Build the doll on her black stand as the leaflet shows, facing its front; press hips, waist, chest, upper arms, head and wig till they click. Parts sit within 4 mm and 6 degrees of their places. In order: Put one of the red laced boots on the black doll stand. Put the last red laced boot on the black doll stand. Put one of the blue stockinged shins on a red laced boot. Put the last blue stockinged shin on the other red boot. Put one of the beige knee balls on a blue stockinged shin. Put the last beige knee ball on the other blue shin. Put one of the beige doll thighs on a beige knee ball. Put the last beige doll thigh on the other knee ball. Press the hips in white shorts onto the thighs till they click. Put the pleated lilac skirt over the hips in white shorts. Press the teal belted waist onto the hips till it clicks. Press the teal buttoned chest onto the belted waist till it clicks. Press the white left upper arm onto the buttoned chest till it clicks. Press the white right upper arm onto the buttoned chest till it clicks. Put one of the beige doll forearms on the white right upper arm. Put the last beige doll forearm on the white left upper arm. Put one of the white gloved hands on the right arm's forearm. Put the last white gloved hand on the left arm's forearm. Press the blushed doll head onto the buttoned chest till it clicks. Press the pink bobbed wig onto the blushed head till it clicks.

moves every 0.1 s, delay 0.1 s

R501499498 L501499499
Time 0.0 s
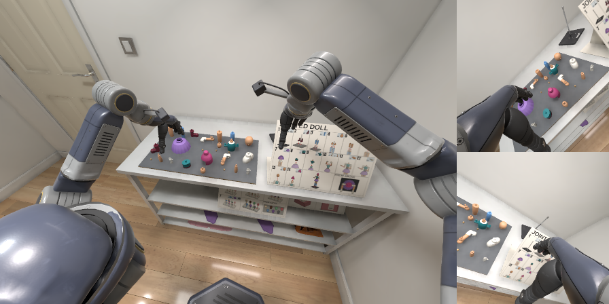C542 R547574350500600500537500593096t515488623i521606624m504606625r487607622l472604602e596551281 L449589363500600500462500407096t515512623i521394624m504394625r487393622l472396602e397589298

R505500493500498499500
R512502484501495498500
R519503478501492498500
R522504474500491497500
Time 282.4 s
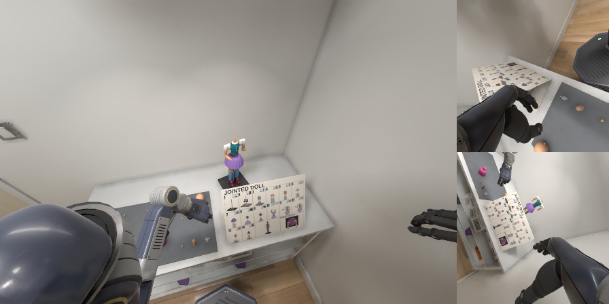C542 R614588270527594521439500579096t515488623i521606624m504606625r487607622l472604602e613596191 L466667320486596525402482513029t515475625i524431625m506431625r490459566l479461560e439633243

L481544480487495492500
L485540485488496492500
L488536489490496493500
L493529493492497495500
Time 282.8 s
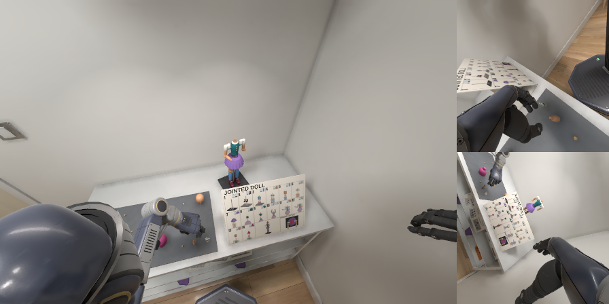C542 R614589271527594521439500579096t515488623i521606624m504606625r487607622l472604602e613596191 L460685313496600506400496508029t515475625i524431625m506431625r490459566l479461560e438632240

L495521496494498496500
R499499499 L498511499
hold
L499500499500500500500
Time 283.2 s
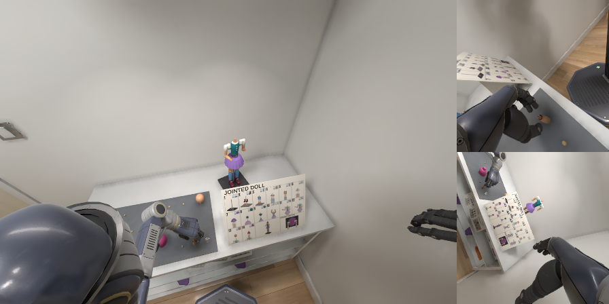C542 R614588270527594521439500579096t515488623i521606624m504606625r487607622l472604602e612596191 L459691312500600500400500506029t515475625i524431625m506431625r490459566l479461560e441633242

hold
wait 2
L500508500
L500517499
L500520499
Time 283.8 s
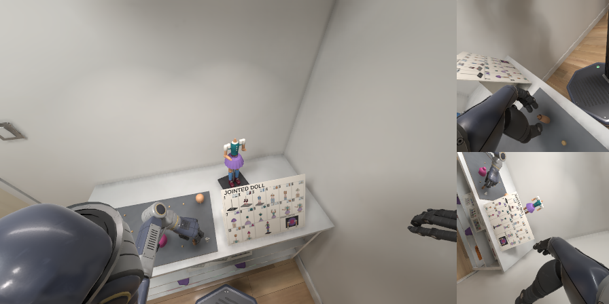C542 R614588271527594521439500579096t515488623i521606624m504606625r487607622l472604602e613596191 L459694312500600500400500506029t515475625i524431625m506431625r490459566l479461560e441633243

L499519499
L499514500
L499507500
L499502499
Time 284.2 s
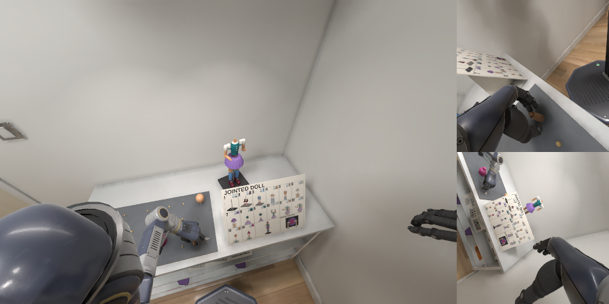C542 R614588270527594521439500579096t515488623i521606624m504606625r487607622l472604602e613596191 L459701312500600500400500506029t515475625i524431625m506431625r490459566l479461560e443634244

hold
hold
Lt500495500i500504500m500504500
Lt500494500i500505500m500505500
Li500505500m500505500
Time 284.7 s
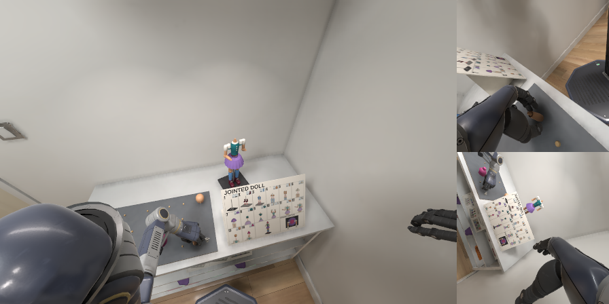C542 R614588270527594521439500579096t515488623i521606624m504606625r487607622l472604602e613596191 L459701311500600500400500506025t515473625i524433625m506433625r490459566l479461560e442634244

Lt500495500i500505500m500505500
Lt500495500i500505500m500505500
Li500505500m500505500
Lt500495500i500505500m500505500
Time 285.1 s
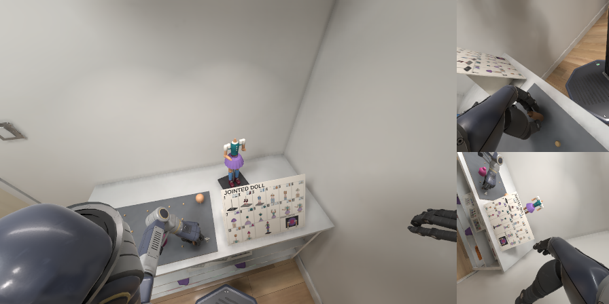C542 R614588270527594521439500579096t515488623i521606624m504606625r487607622l472604602e613596191 L459701311500600500400500506012t515467625i524439625m506439625r490459566l479461560e442634244

Lt500495500i500505500m500505500
Lt500500499i500506500m500500499
Lt500495498i499502499m500502498r500500499
Lt501490497i498503498m500504498r500500497l500499498
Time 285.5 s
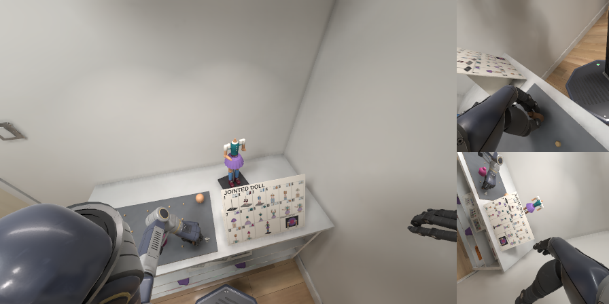C542 R614588271527594521439500579096t515488623i521606624m504606625r487607622l472604602e612596191 L459701312500600500400500506009t515466625i525444626m506441625r490459566l479461560e442634244

Ll501500497
L499499500r500500497
L499495500r500500497l501500497
L500489499t501492497r500500497
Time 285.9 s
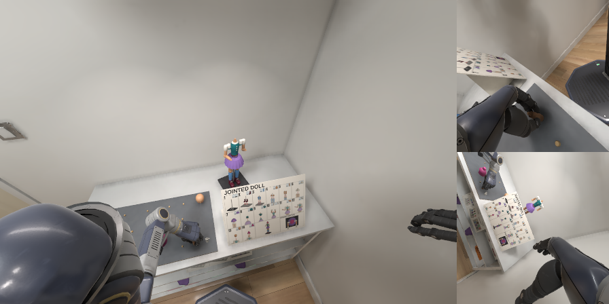C542 R614588270527594521439500579096t515488623i521606624m504606625r487607622l472604602e613596191 L459701312500600500400500506008t515464625i524442626m506441626r490459563l479461557e442634244

L500484499m500505498r500500497l500500498
L499482499r500500497l500500498
L499488499
hold
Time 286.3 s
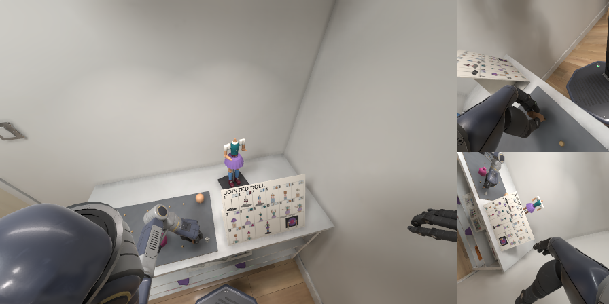C542 R614588271527594521439500579096t515488623i521606624m504606625r487607622l472604602e613596191 L459694312500600500400500506008t515464624i524442625m506441626r490460559l479461554e441633243

Lr499499498l500499499
hold
hold
Lt500493498r500499499l500499499
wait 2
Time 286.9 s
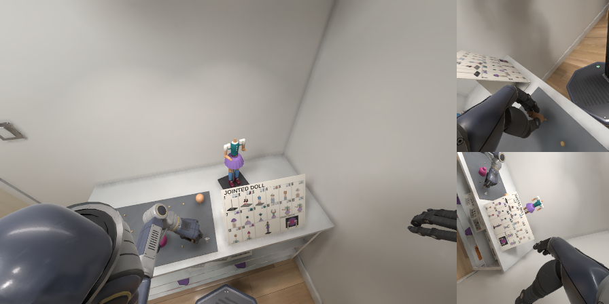C542 R614588270527594521439500579096t515488623i521606624m504606625r487607622l472604602e613596191 L459694311500600500400500506008t515464624i524442625m506441626r490458557l478459552e441633243

hold
L500486500502499500500
L501472500505498501500
L503462500507498502500
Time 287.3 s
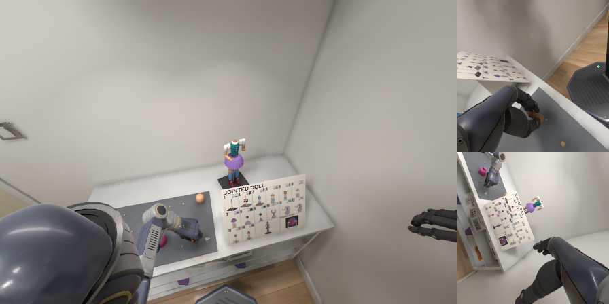C542 R614588270527594521439500579096t515488623i521606624m504606625r487607622l472604602e613596191 L460690312499600503400499505008t515465624i524442625m506441625r490458557l478459552e439632240

L504456502509498502500t501491498i499505499r500499499
L507452505512497503500t501491497l500499499
L511452508514496503500t501489497i499505498m499506497
L514455511515496504500i499506498
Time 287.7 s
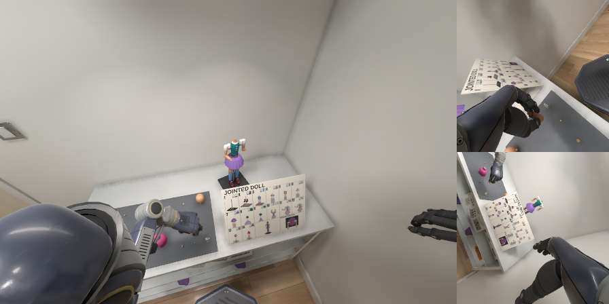C542 R614588271527594521439500579096t515488623i521606624m504606625r487607622l472604602e613596191 L462670314495598519400494501007t515464624i523442626m506441625r490457556l478458551e435629234

L516459514516496505500
L518463516517496505500
L519467517517496505500t501490497i499505498
L521471519516496505500t500492497i499504498m501504498
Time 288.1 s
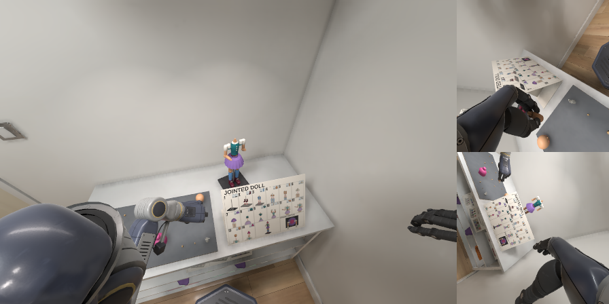C542 R614588271527594521439500579096t515488623i521606624m504606625r487607622l472604602e612596191 L470652322486590541401488492007t515464624i524443626m505442625r490457556l478458551e434628233

L522474521516496506500t501490497i499505498m500505498
L523476522517496506500t500491497i499504498m500504498
L525478523517496506500m500505498
L526481526516496507500t501490497i499505498
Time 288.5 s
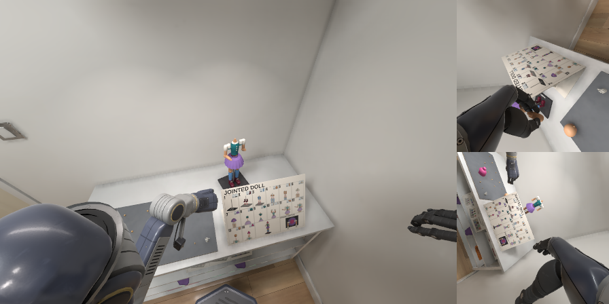C542 R614588271527594521439500579096t515488623i521606624m504606625r487607622l472604602e612596191 L480640332475575561403483482007t515464624i524443625m506441625r490457556l478458551e437632241

L527484529516495507500t501489497m500506498
L529485531516495507500
L532487533516496507500
L533489535514497507500
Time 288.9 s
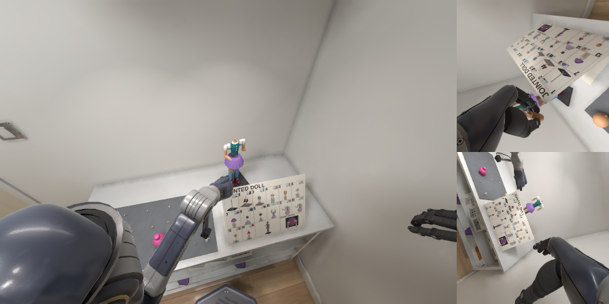C542 R614588270527594521439500579096t515488623i521606624m504606625r487607622l472604602e612596191 L493632346463556575407478470007t515464624i524443625m506441625r490457556l478458551e448636253

L533492537512498506500
L532495538507499504500
L531497539
L529499540
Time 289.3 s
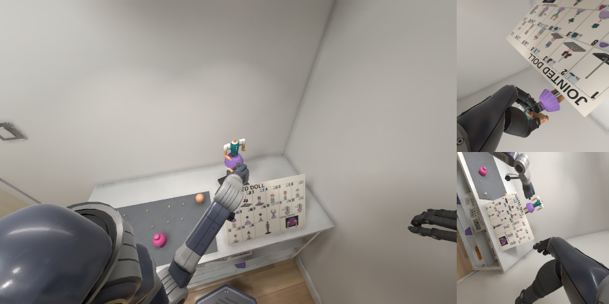C542 R614588270527594521439500579096t515488623i521606624m504606625r487607622l472604602e612596191 L508628362457542580410476464007t515464624i524443625m506441625r490457556l478458551e465636265

L528501541500500500500e538489526
L527504541e535487525
L526507539e530485525
L520509536
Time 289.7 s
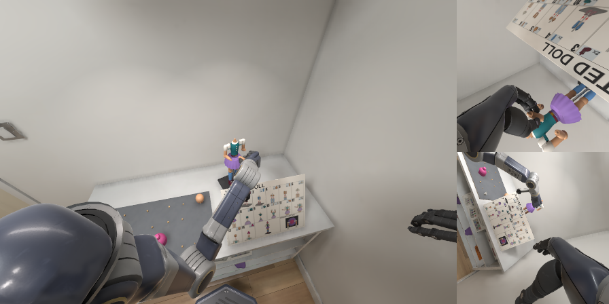C542 R614588270527594521439500579096t515488623i521606624m504606625r487607622l472604602e612596191 L522629380457541580410476464007t515464624i524443625m506441625r490457556l478458551e481630276

L514510532
L509510525
L504509518
L500507509
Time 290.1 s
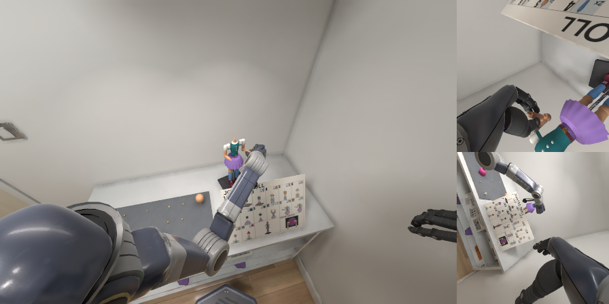C542 R614588270527594521439500579096t515488623i521606624m504606625r487607622l472604602e612596190 L529632393457541580410476464007t515464624i524443625m506441625r490457556l478458551e487625284

hold
hold
hold
hold
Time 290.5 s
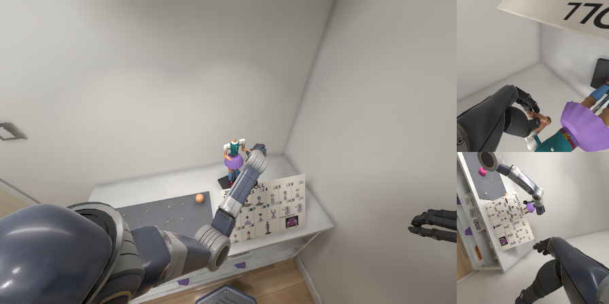C542 R614588270527594521439500579096t515488623i521606624m504606625r487607622l472604602e612596190 L529633394457542580410476464007t515464624i524443625m506441625r490457556l478458551e487625284

hold
hold
hold
L498499499
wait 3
L497501502
L496501504
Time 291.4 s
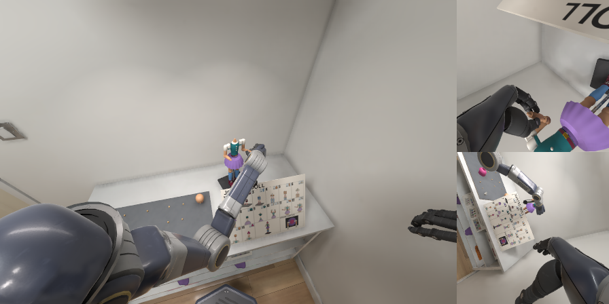C542 R614588270527594521439500579096t515488623i521606624m504606625r487607622l472604602e612596190 L529634394457542580410476464007t515464624i524443625m506441625r490457556l478458551e487625284

L495502505
L494503506
L494503507
L494503507
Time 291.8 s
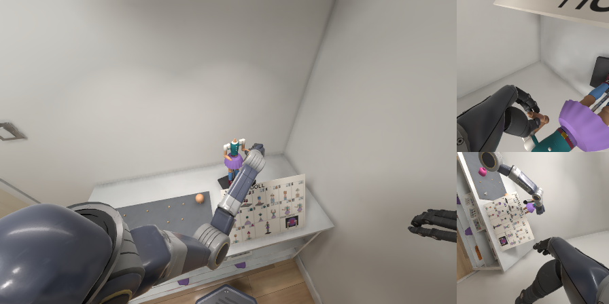C542 R614588270527594521439500579096t515488623i521606624m504606625r487607622l472604602e612596190 L528635397457542580410476464007t515464624i524443625m506441625r490457556l478458551e486624286

L496502504
hold
hold
hold
